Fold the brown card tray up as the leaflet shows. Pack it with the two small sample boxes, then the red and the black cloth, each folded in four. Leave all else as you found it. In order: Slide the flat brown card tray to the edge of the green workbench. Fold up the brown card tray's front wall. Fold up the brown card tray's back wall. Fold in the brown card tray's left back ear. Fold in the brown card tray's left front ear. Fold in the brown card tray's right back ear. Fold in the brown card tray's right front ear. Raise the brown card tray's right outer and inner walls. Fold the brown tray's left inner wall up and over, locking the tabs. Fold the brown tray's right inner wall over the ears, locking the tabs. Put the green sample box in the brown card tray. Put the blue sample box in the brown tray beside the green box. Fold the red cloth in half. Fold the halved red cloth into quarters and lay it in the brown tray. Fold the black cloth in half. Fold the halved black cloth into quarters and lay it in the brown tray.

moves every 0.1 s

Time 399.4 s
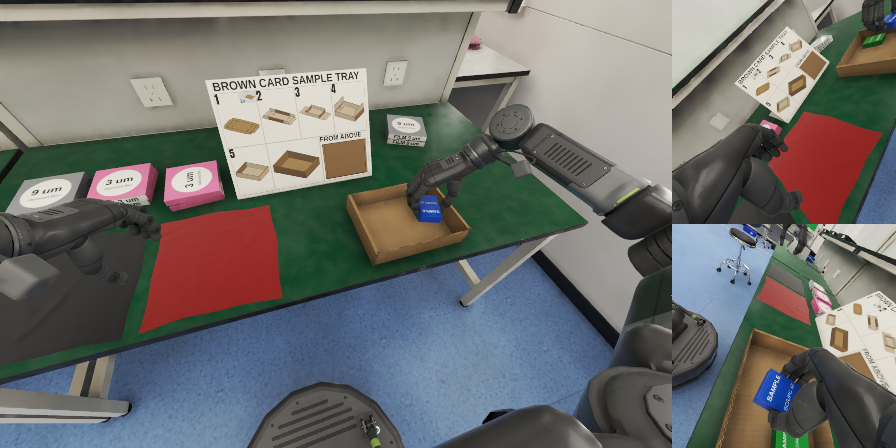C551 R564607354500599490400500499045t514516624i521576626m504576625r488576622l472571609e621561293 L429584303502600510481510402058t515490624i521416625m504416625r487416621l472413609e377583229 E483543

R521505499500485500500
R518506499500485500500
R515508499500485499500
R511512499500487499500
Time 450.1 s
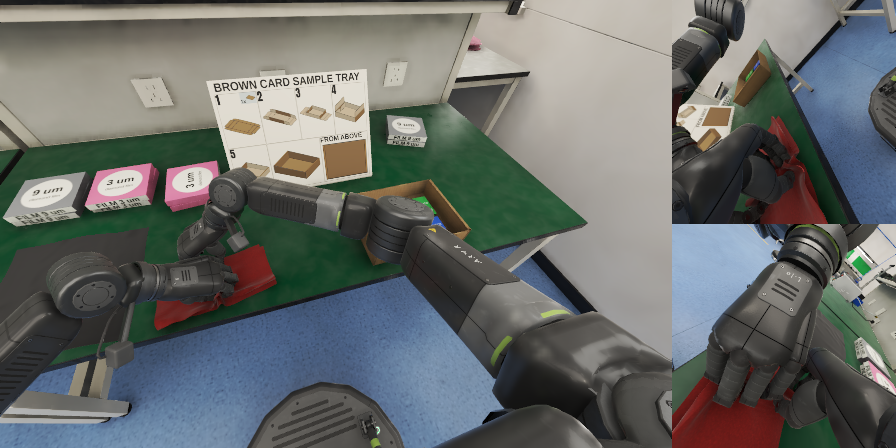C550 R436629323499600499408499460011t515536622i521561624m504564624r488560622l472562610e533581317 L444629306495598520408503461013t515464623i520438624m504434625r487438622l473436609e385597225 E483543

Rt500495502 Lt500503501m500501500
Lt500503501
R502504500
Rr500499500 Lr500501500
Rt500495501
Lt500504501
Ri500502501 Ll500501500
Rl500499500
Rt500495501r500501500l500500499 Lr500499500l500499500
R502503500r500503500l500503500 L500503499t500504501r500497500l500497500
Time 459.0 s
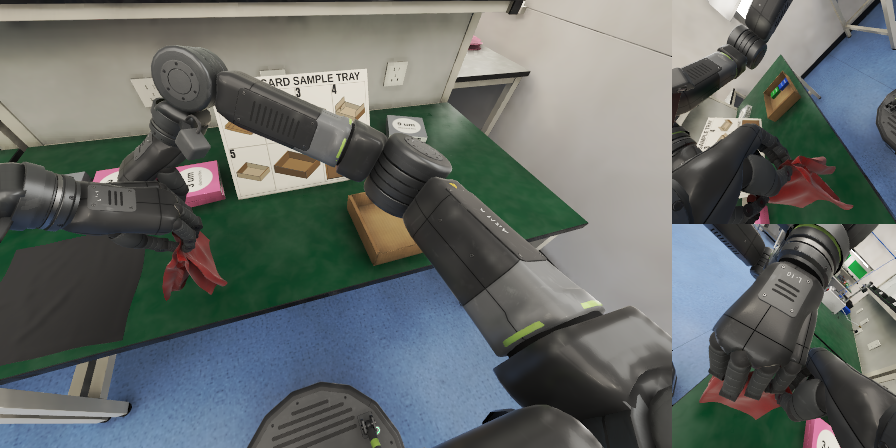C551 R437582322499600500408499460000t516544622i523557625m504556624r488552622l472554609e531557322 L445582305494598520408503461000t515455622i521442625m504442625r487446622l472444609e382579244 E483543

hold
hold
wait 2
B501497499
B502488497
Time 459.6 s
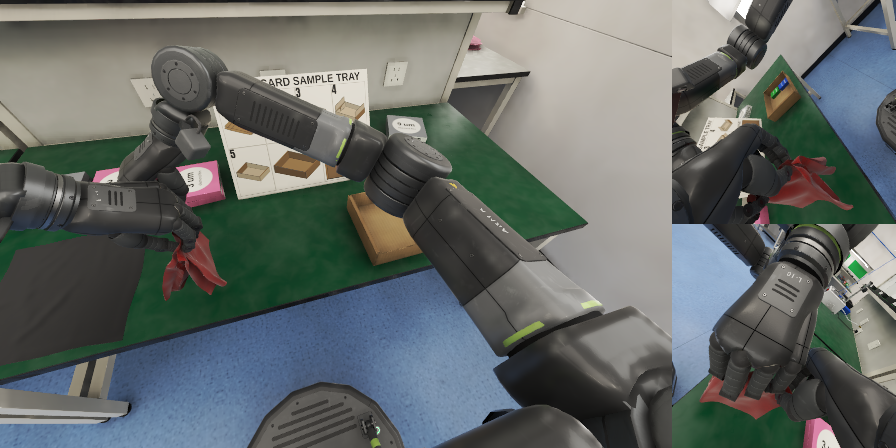C550 R437582322500600500408499460000t516544622i523557625m504556624r488552622l472554609e531557322 L445582306495598520408503461000t515455622i521442625m504442625r487446622l472444609e382579245 E483543

B503475495
B505463493
B506452490
B507444488
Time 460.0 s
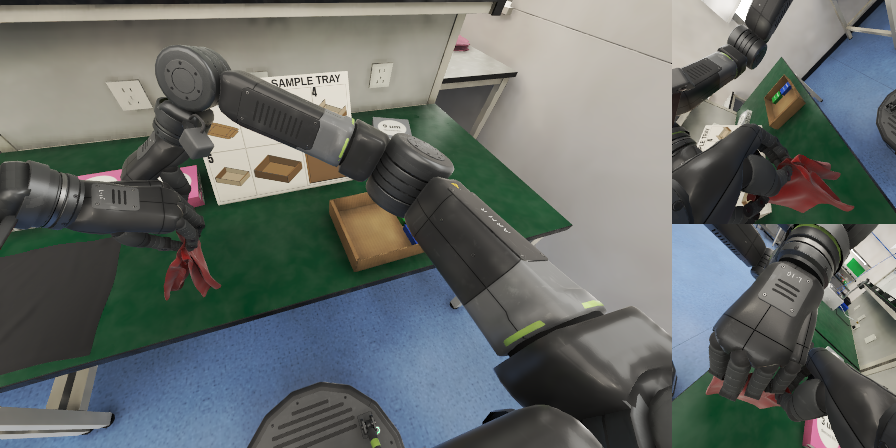C550 R438582323499600500408499460000t516544622i523557625m504556624r488552622l472554609e532557322 L446582306495598520408503461000t515455622i521442625m504442625r487446622l472445609e383579246 E483543

B508438488
B509436487
B509435487
B508438487
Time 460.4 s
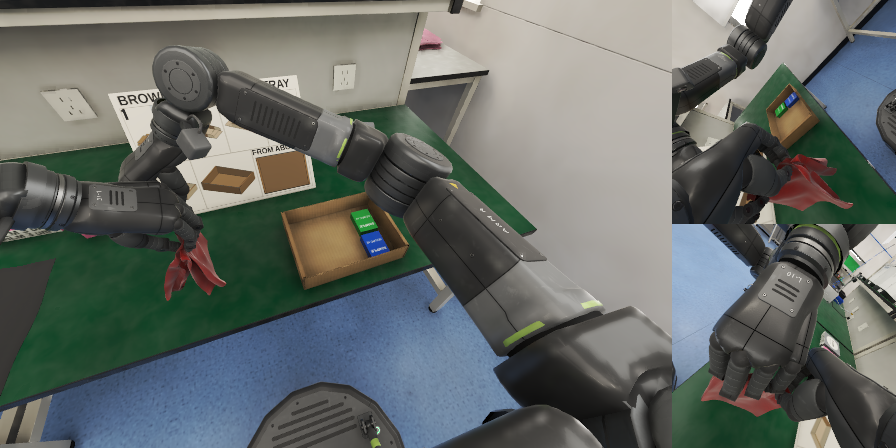C551 R437582322499600499408499460000t516544622i523557625m504556624r488552622l472554609e530557322 L445582305494598519408503461000t515455622i521442625m504442625r487446622l472445609e381579244 E483543

B508442488
B507450489
B506458491
B504469494
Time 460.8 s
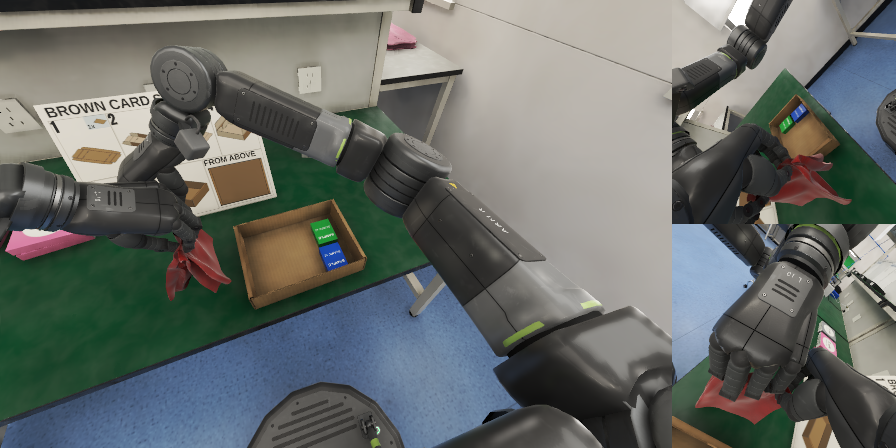C551 R436582322499600499408499460000t516544622i523557625m504556624r488552622l472554609e529557321 L444582305494598519408502460000t515455622i521442625m504442625r487446622l472445609e380579243 E483543

B502481496
hold
hold
hold
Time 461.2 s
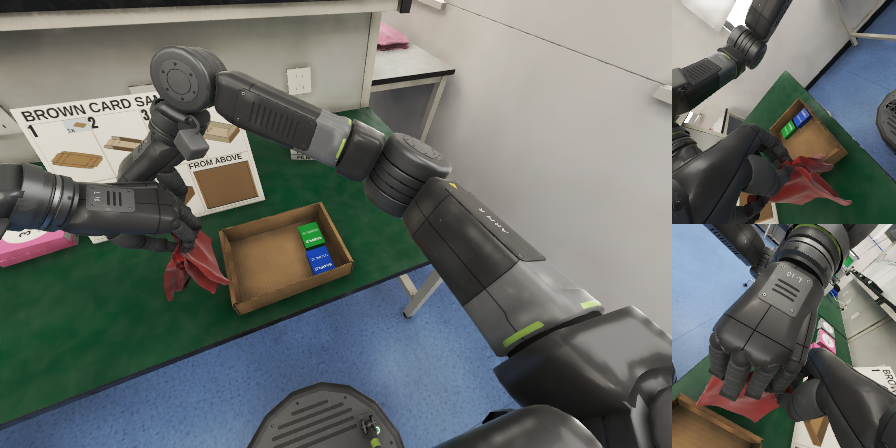C551 R436582322499600500408499460000t516544622i523557625m504556624r488552622l472554609e530557322 L444582305494598520408503460000t515455622i521442625m504442625r487446622l472445609e381579244 E483543

hold
hold
hold
hold
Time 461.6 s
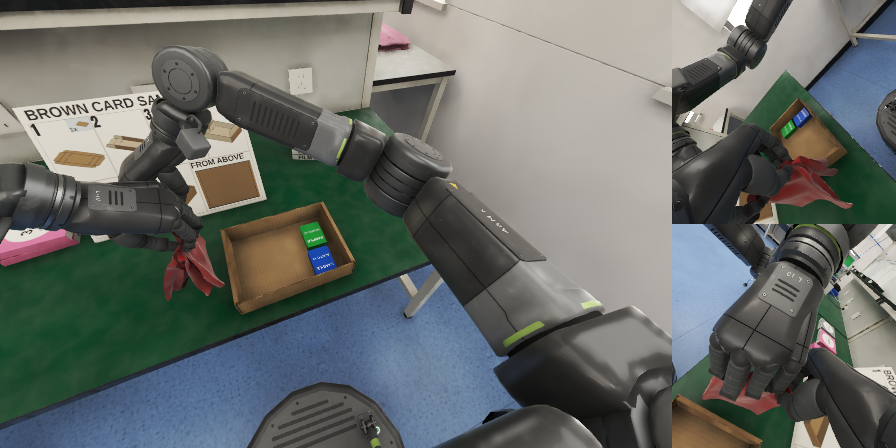C551 R437582322499600499408499460000t516544622i523557625m504556624r488552622l472554609e530557322 L445582305494598519408503461000t515455622i521442625m504442625r487446622l472445609e382579244 E483543

hold
R501499499
hold
hold
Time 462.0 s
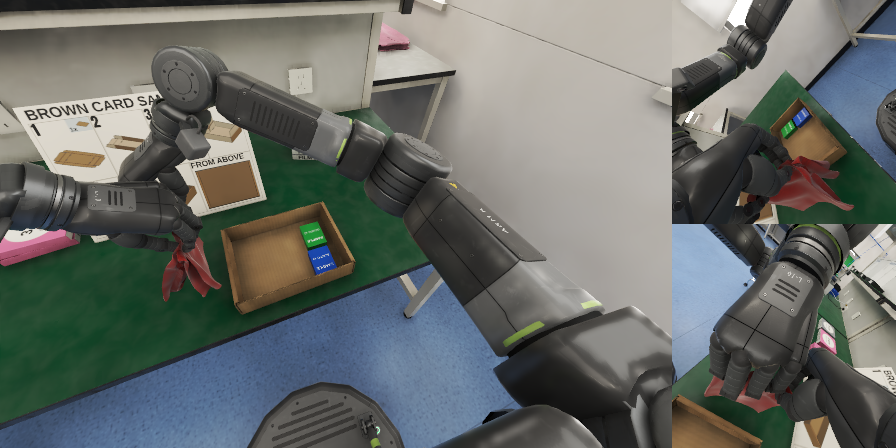C551 R437582322499600500408499460000t516544622i523557625m504556624r488552622l472554609e531557322 L444582305495598520408503461000t515455622i521442625m504442625r487446622l472445609e382579244 E483543

hold
hold
hold
hold
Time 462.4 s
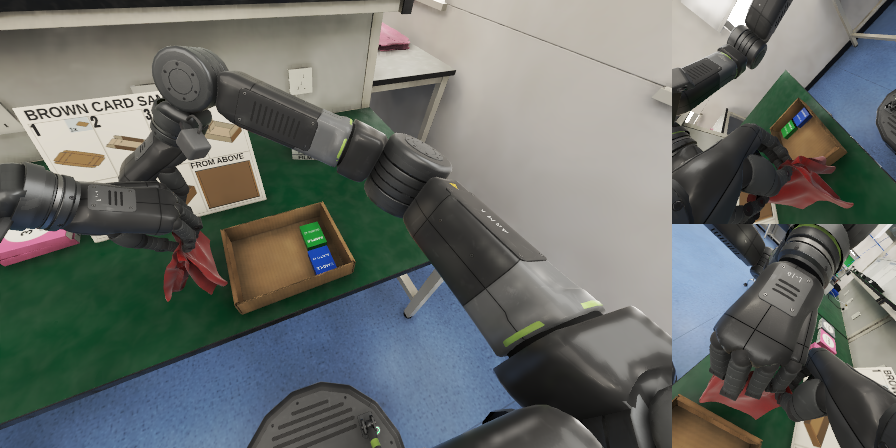C551 R437582322499600500408499460000t516544622i523557625m504556624r488552622l472554609e531557322 L445582305494598520408503461000t515455622i521442625m504442625r487446622l472445609e382579244 E483543

hold
hold
hold
hold
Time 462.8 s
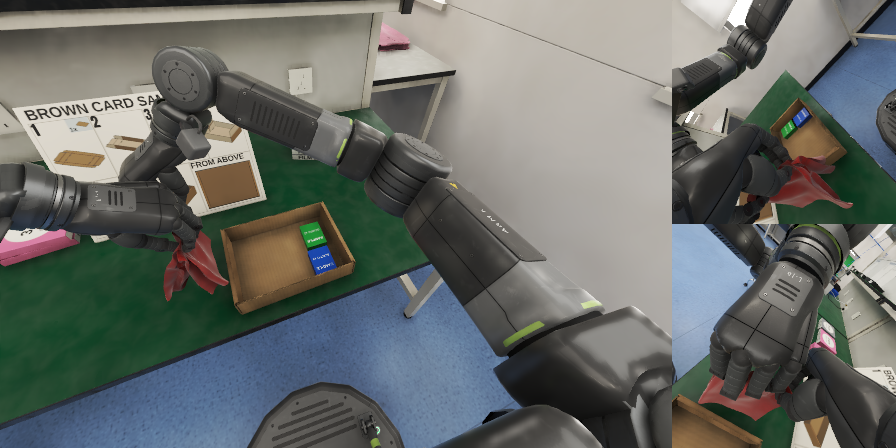C551 R437582322499600500408499460000t516544622i523557625m504556624r488552622l472554609e531557322 L444582305494598520408503461000t515455622i521442625m504442625r487446622l472445609e382579244 E483543

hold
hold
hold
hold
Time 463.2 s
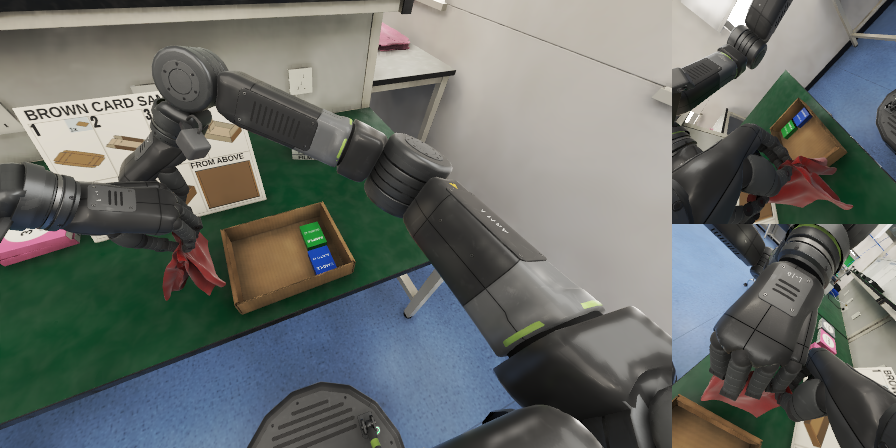C551 R437582322499600500408499460000t516544622i523557625m504556624r488552622l472554609e531557322 L444582305494598520408503461000t515455622i521442625m504442625r487446622l472445609e382579244 E483543

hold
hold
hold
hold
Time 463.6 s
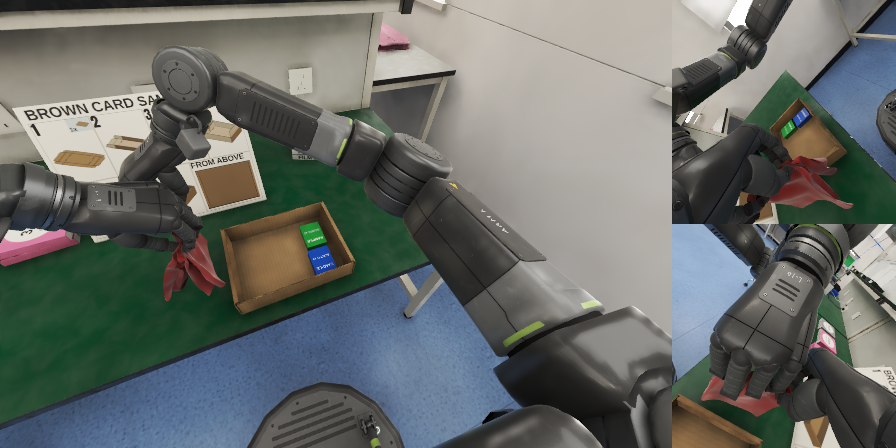C551 R437582322499600500408499460000t516544622i523557625m504556624r488552622l472554609e531557322 L444582305494598520408503461000t515455622i521442625m504442625r487446622l472445609e382579244 E483543

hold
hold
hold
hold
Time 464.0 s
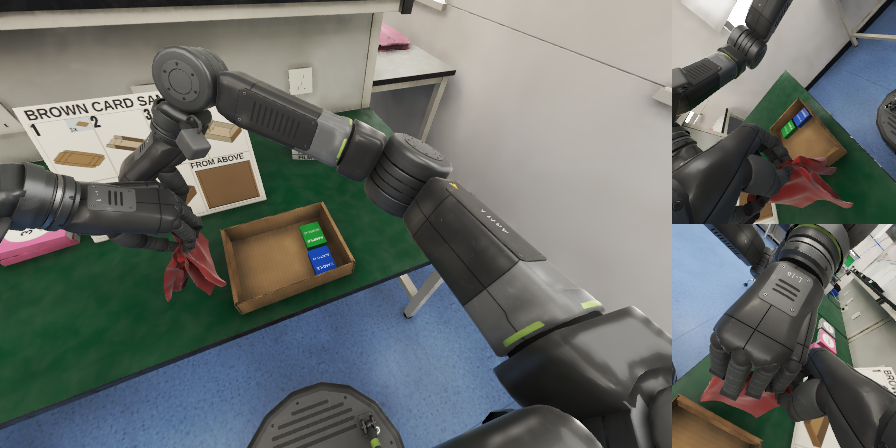C551 R437582322499600500408499460000t516544622i523557625m504556624r488552622l472554609e531557322 L444582305494598520408503461000t515455622i521442625m504442625r487446622l472445609e382579244 E483543

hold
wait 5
R499501499 L500501499
R497504498 L498504498
R496509497 L496509497
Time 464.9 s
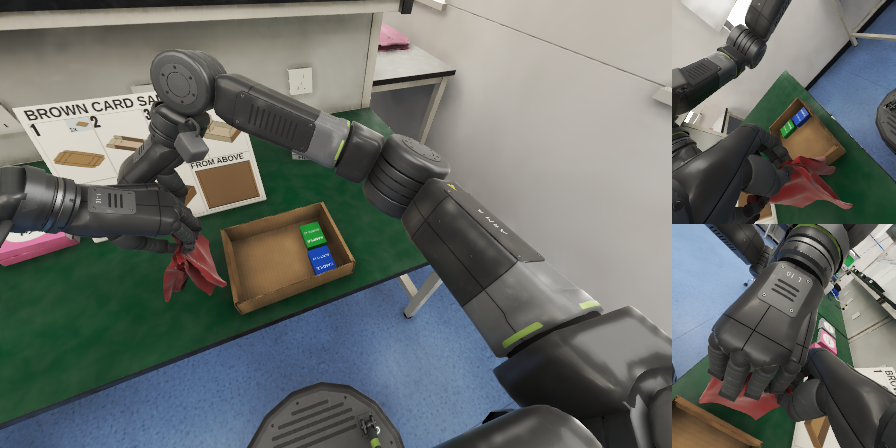C551 R436583322499600500408499460000t516544622i523557625m504556624r488552622l472554609e530557321 L444583305495598520408503461000t515455622i521442625m504442625r487446622l472445609e381580243 E483543

R496511497 L495511497
R498512497 L497513497
R499512498 L500512499
R503513500 L503513500
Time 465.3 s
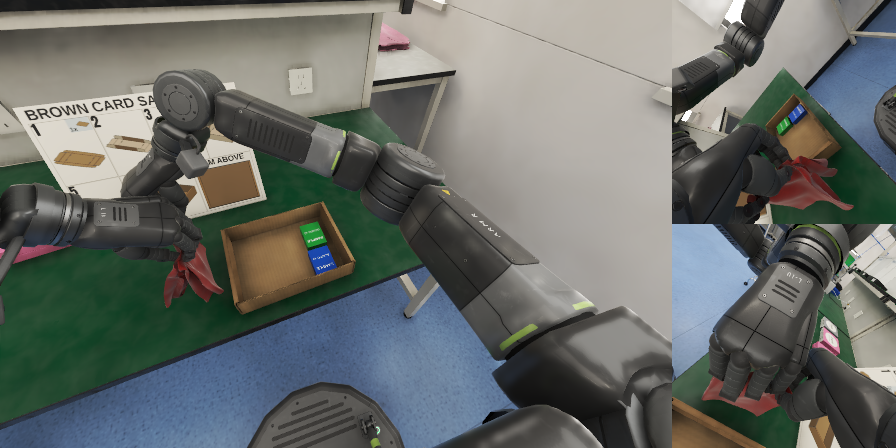C550 R435589321499600500408499460000t516544622i523557625m504556624r488552622l472554609e529560321 L443588305494598520408503461000t515455622i521442625m504442625r487446622l472445609e381582239 E483543

R506513502 L505513501
R508512503 L508513502
R509511503 L510511503
R510509503 L511509503
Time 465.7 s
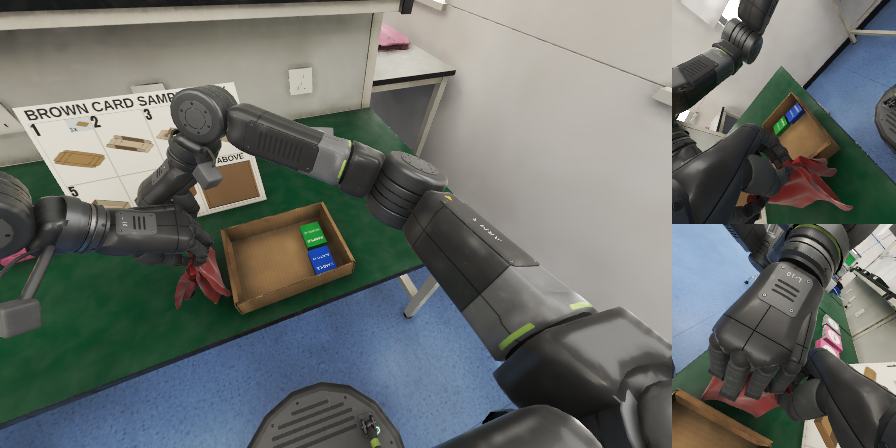C551 R437594323499600499408499460000t516544622i523557625m504556624r488552622l472554609e532564321 L445594306494598519408503461000t515455622i521442625m504442625r487446622l472445609e382585239 E483543

R511506503500500501500 L511506504500500501500
R512504504 L511504504
R513503504499500501500 L513503504500500501500
R514503505499500501500 L514503505500500501500
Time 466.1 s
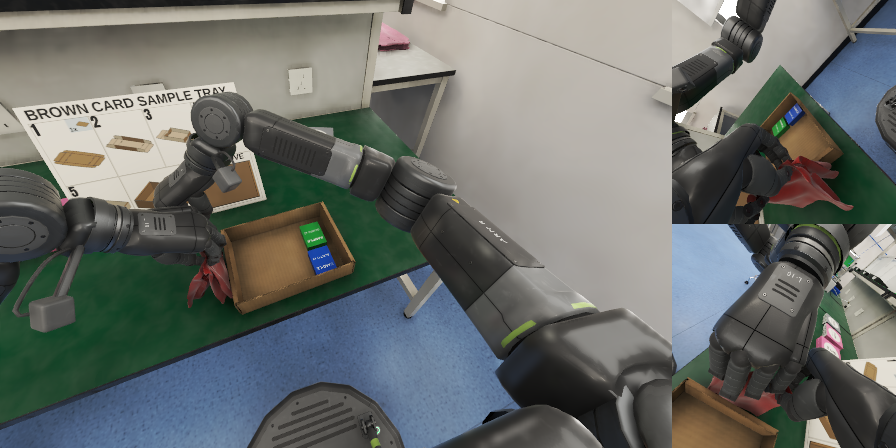C551 R442596324498600499408498460000t516544622i523557625m504556624r488552622l472554609e536566322 L449596308493598519408502461000t515455622i521442625m504442625r487446622l472445609e384586242 E483543

R515502505 L515502505500500502500
R515502506500500501500 L515502506
R515501506499500501500 L515501506499500501500
R516502506499500502500 L515502506499500501500
